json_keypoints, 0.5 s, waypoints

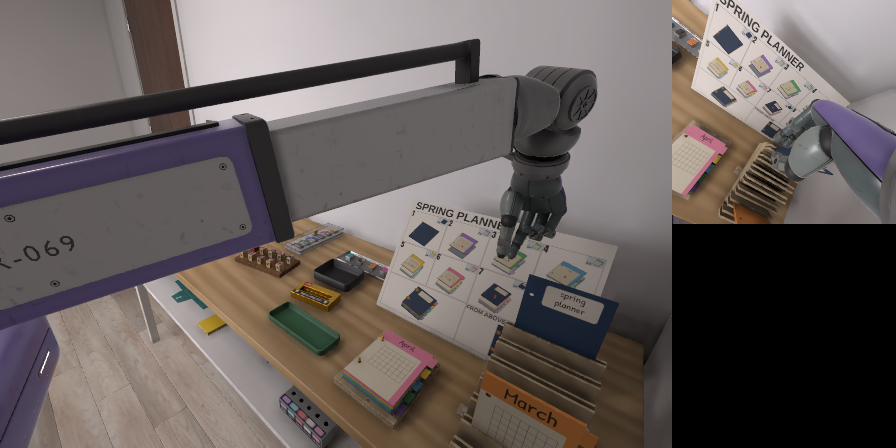R 777 -56 292, -30 -6 -95, 91 27 -31, 15, tips 15 33 121, 23 63 123, 6 63 123, -8 31 78, -18 32 70. Base. Camera 321 -305 517, 46 80 -38, 87 -49 1
{"arm": {"points": [813.3, -47.9, 406.4, 761.0, -60.5, 297.7, 793.2, -50.8, 286.8], "thumb": [14.6, 32.5, 121.4], "index": [23.3, 62.6, 122.8], "middle": [6.4, 63.1, 123.0], "ring": [-8.4, 31.5, 77.8], "little": [-18.5, 31.8, 70.4]}, "base": [0.0, 0.0, 0.000]}

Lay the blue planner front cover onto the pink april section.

{"arm": {"points": [797.3, -141.6, 443.0, 795.7, -141.3, 321.7, 829.3, -130.6, 326.5], "thumb": [14.7, 32.5, 121.4], "index": [23.3, 62.8, 122.3], "middle": [6.1, 63.9, 123.3], "ring": [-8.4, 31.4, 77.5], "little": [-18.2, 32.1, 70.9]}}
